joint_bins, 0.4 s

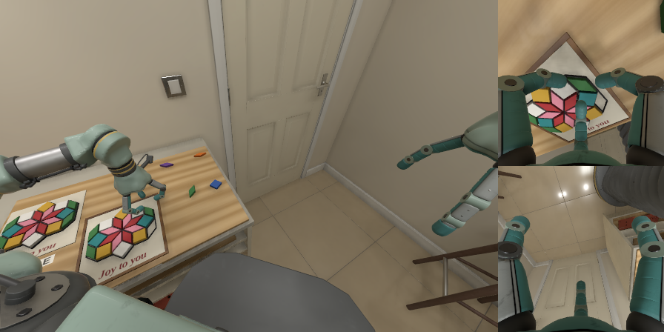R joints 122 53 -85 117 -109 136 109, 361 -254 298, 0 0 -100, 0 100 0, 142, tips 0 -82 147, 71 41 147, -71 41 147. L joints 49 88 -51 124 -127 108 -53, 328 443 54, 0 0 -100, 59 -81 0, 43, tips 0 30 133, 26 -15 133, -26 -15 133. Torso joints 344. Base. Camera 103 24 524, 71 20 -68, 27 -96 0

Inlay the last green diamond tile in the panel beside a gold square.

128 128 128 129 128 128 129 255 128 128 128 128 128 128 128 128 128 152 74 111 108 92 161 93 78 128 128 128 128 128 128 128 128 128 128 128 128 128
